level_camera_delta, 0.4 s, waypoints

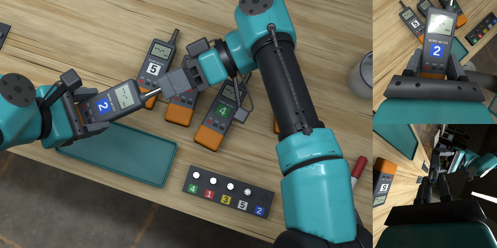R -31 743 227, -90 28 -35, -9 -88 -47, 19. L -167 773 187, 67 69 27, 36 1 -93, 55. Camera 920, 0 98 21, 100 0 0

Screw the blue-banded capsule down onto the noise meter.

R500500500589473534500 L500499500500500500490
